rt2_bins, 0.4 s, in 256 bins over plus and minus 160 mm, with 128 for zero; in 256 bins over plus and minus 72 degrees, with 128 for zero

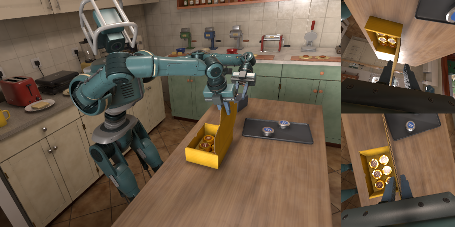R 585 -50 1103, 14 34 -93, 99 -3 14, 14. L 594 172 1076, -3 -77 -63, 100 -4 -1, 28. Base. Camera 779 -832 1512, -44 78 -45, 89 45 -10

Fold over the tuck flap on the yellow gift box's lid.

0 115 127 121 126 92 128 223 128 128 128 128 128 128 191 128 128 128
